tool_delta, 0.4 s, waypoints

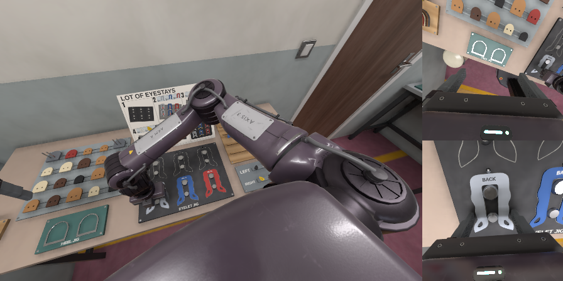R -225 619 156, 0 100 0, 96 0 27, 76. L -510 362 71, 0 100 0, 85 0 52, 110. Base. Head -31 53. Camera 635, 0 80 60, 100 0 0

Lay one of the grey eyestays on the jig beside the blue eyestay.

R502507480500500501508 L500500500500500500500 B500501500
